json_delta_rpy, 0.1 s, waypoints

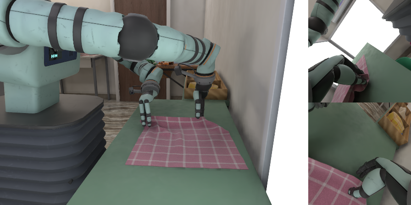R 518 60 33, -4 -40 -91, 9 91 -40, 37, tips 12 15 105, 18 64 106, 3 65 105. L 355 3 22, 9 -40 -91, -4 91 -40, 0, tips 10 -34 106, 18 -42 106, 2 -40 106. Base. Camera 489 -668 297, -15 95 -29, 99 15 -1

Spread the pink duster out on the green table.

{"right": {"position": {"x": 0.7, "y": -0.3, "z": -7.6}, "rotation": {"roll": 0.0, "pitch": -0.1, "yaw": 0.0}, "thumb": {"thumb_x": 0.1, "thumb_y": -0.2, "thumb_z": 0.0}, "index": {"index_x": -0.1, "index_y": -0.7, "index_z": 0.0}, "middle": {"middle_x": 0.1, "middle_y": -0.8, "middle_z": -0.1}}, "left": {"position": {"x": 0.0, "y": 0.7, "z": 0.7}, "rotation": {"roll": 0.2, "pitch": 0.0, "yaw": 0.0}, "thumb": {"thumb_x": 4.4, "thumb_y": -24.2, "thumb_z": -9.7}, "index": {"index_x": -1.9, "index_y": 15.7, "index_z": -6.8}, "middle": {"middle_x": 2.5, "middle_y": 6.7, "middle_z": -4.3}}, "base": {"forward": 0.0, "left": -0.1, "turn_left": 0.0}}
